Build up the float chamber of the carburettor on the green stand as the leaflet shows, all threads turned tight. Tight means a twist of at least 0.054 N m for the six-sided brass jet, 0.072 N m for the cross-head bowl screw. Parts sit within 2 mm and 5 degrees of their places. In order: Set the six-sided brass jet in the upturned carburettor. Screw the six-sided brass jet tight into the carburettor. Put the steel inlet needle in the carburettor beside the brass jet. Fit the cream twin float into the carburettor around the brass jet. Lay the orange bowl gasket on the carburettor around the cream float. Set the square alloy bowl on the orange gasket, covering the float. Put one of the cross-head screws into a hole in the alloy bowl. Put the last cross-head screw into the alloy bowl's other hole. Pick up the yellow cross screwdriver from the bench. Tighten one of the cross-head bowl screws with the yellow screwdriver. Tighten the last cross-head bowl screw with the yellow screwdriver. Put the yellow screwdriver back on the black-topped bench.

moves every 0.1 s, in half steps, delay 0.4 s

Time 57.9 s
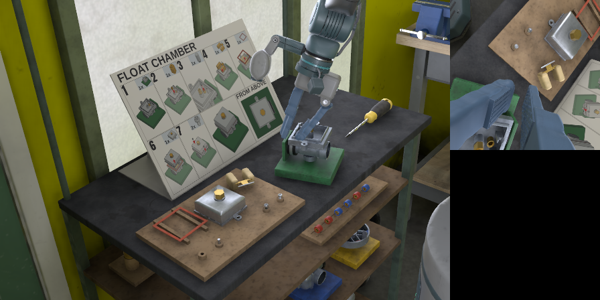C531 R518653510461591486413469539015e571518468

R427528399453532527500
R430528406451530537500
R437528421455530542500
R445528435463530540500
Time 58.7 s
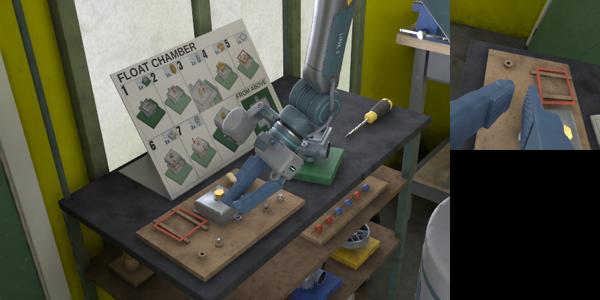C531 R487665470426559467452488587015e549537475

hold
hold
R497512497
R491524495
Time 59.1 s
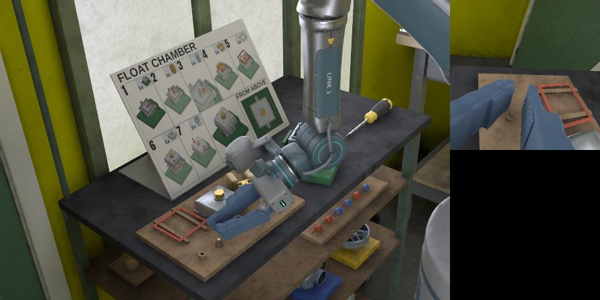C531 R482670465417548471463491592015e543544476

R490528491
R492520492500500500500
R497512493
R501506493
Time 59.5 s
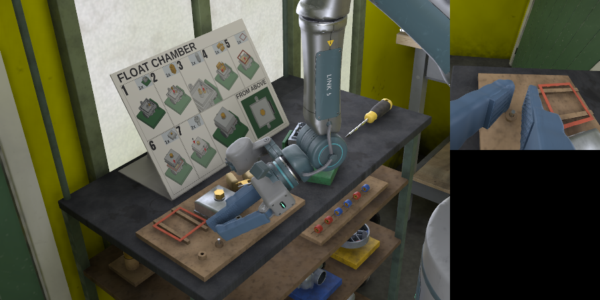C531 R482671464417548471462491592015e541547477

hold
hold
hold
R501498497500500500485
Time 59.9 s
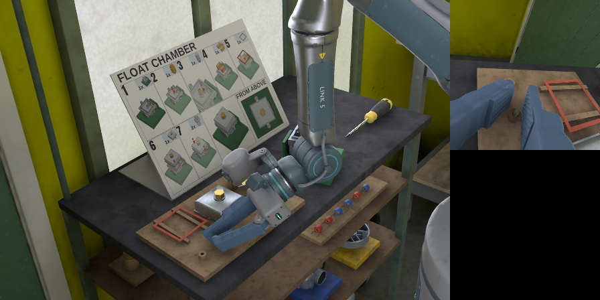C531 R480676463417548471462491592015e539550477

hold
hold
hold
hold
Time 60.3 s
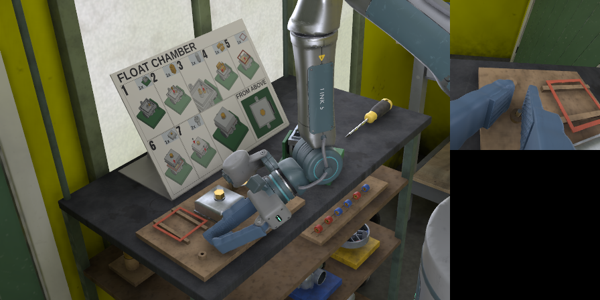C531 R480676463417548471462491592015e539550477

hold
R502496499
R502492499
R502488499
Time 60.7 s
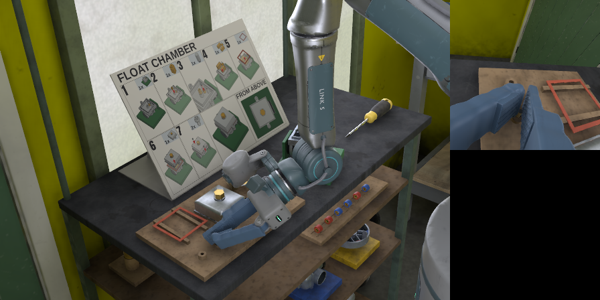C531 R480676463417548471462491592004e539550477

R499486498
R499484498
R501480497
R502482499
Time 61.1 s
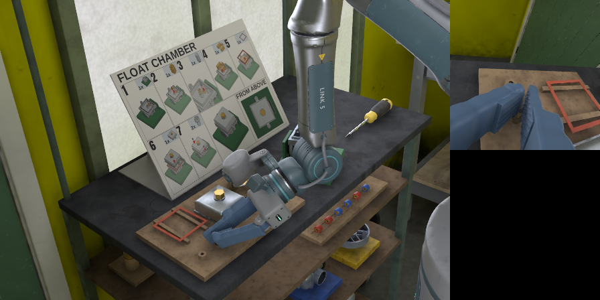C531 R480675463417548471462491592004e539549477

hold
hold
hold
hold
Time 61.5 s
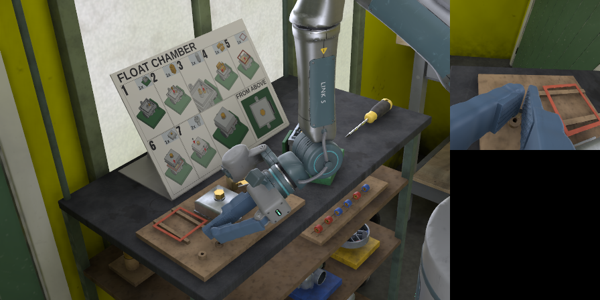C531 R480672463417548471463491592004e541546475

R513474514500502500500
R527454536498506501500
R545442563497508499500
R557444584496510500500
R563450599496512500500
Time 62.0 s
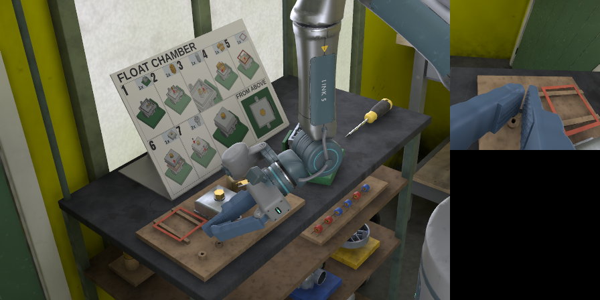C531 R480671463417548471463491592004e542545476

R568456603496514500500
R568460605497514499500
R570462604498512501500
R568466605498512501500
